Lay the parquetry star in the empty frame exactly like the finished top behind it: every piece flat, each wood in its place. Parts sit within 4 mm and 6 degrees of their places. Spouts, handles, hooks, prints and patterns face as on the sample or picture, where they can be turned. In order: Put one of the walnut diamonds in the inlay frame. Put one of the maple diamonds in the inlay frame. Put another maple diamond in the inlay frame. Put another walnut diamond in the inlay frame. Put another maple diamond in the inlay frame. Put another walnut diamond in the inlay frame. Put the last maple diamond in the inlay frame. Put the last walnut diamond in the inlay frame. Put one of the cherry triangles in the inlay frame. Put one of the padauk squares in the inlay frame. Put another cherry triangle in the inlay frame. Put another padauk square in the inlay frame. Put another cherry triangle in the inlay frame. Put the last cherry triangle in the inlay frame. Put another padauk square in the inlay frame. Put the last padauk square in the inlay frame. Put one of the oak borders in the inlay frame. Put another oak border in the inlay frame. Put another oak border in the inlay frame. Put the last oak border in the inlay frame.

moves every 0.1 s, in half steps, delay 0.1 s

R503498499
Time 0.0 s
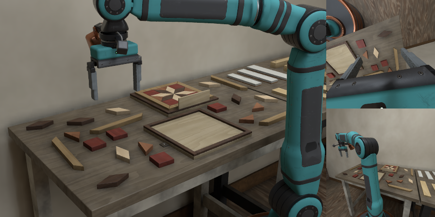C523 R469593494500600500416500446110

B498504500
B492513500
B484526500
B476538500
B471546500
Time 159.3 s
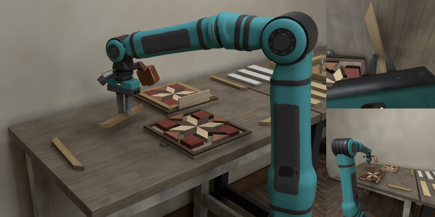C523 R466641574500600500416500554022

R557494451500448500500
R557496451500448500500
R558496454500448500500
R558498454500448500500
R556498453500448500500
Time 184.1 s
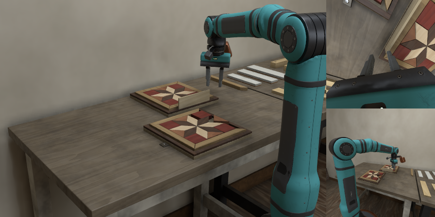C523 R550634631500600499402500518037

R552498646503450499500
R549498647502450501500
R546498648500450500500
R547500646500450500500
R547500646501450498500
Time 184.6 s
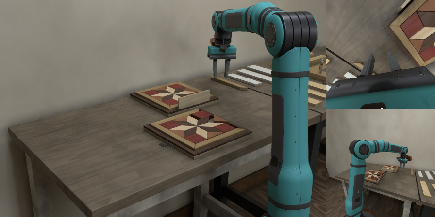C523 R560634659500600500401500484037

R549510643503450499500
R550526638503450499500
R547544617502452501500
R535558586500456500500
R523554553500464500500
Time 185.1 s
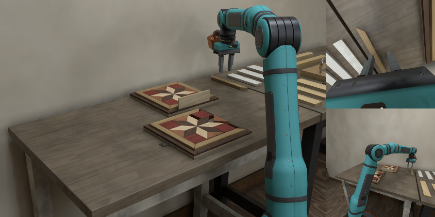C523 R569637687500600500412500452037

hold
hold
hold
hold
hold
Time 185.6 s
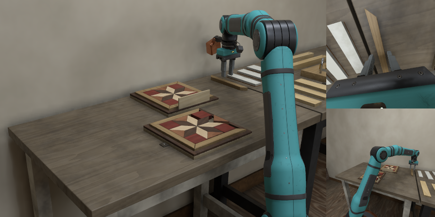C523 R572644694500600499421500439037

R499498497
hold
hold
R498496496
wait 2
R498512496
R498528496
R498538496
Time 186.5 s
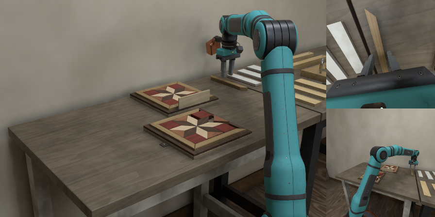C523 R572645694500600500421500439037

R499538497
R499526497
hold
hold
hold
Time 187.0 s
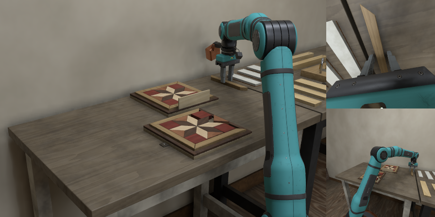C523 R572651694500600500421500439037

R499498497500500500463
hold
hold
hold
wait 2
R501478498
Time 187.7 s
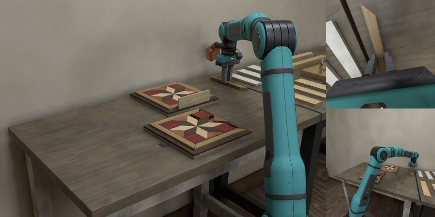C523 R572652694500600499421500439022

R500458493
R499438468
R495430437
R495442402
R497462377
